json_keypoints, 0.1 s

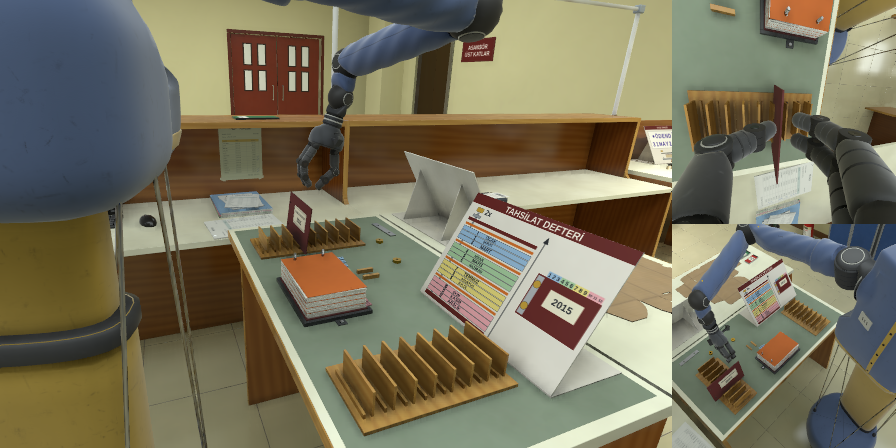R 596 -472 1032, -8 30 -95, -26 91 31, 19, tips 0 -22 177, 15 20 178, -15 20 178. Base. Camera -664 -379 1333, 94 -12 -33, -12 -99 3
{"arm": {"points": [605.5, -508.1, 1146.0, 601.2, -489.7, 1025.9, 591.1, -454.1, 1038.1], "thumb": [0.0, -21.6, 176.7], "index": [15.2, 19.7, 177.7], "middle": [-15.2, 20.0, 178.4]}, "base": [0.0, 0.0, 0.000]}

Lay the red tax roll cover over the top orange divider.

{"arm": {"points": [652.8, -479.9, 1144.6, 651.2, -470.7, 1023.3, 640.7, -434.2, 1032.5], "thumb": [0.0, -21.6, 176.8], "index": [15.2, 19.8, 177.6], "middle": [-15.2, 20.3, 178.5]}}
